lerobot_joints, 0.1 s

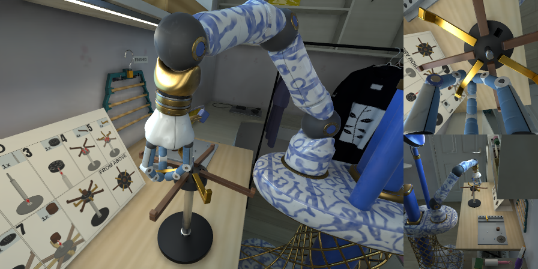R joints -22 39 46 78 -37 76 -56, 429 386 1075, 13 -8 -99, -59 79 -14, 12, tips 0 -19 146, 7 8 143, -9 8 143. Torso joints 573. Base. Camera 278 676 1316, 24 -88 -41, -95 -30 9
{"j1.pos": -22.3, "j2.pos": 39.1, "j3.pos": 45.8, "j4.pos": 77.9, "j5.pos": -37.0, "j6.pos": 76.0, "j7.pos": -55.6, "grip.pos": 8, "thumb_x.pos": 0.0, "thumb_y.pos": -18.8, "thumb_z.pos": 146.5, "index_x.pos": 7.5, "index_y.pos": 8.1, "index_z.pos": 143.2, "middle_x.pos": -8.7, "middle_y.pos": 8.1, "middle_z.pos": 143.2, "t1.pos": 573.1, "forward.pos": 0.0, "left.pos": 0.0, "turn_left.pos": 0.0}

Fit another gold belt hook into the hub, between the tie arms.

{"j1.pos": -22.3, "j2.pos": 39.1, "j3.pos": 45.8, "j4.pos": 78.0, "j5.pos": -37.0, "j6.pos": 75.9, "j7.pos": -55.6, "grip.pos": 12, "thumb_x.pos": 0.0, "thumb_y.pos": -21.0, "thumb_z.pos": 146.3, "index_x.pos": 11.5, "index_y.pos": 9.1, "index_z.pos": 144.2, "middle_x.pos": -10.7, "middle_y.pos": 8.8, "middle_z.pos": 143.3, "t1.pos": 573.1, "forward.pos": 0.1, "left.pos": 0.0, "turn_left.pos": 0.0}
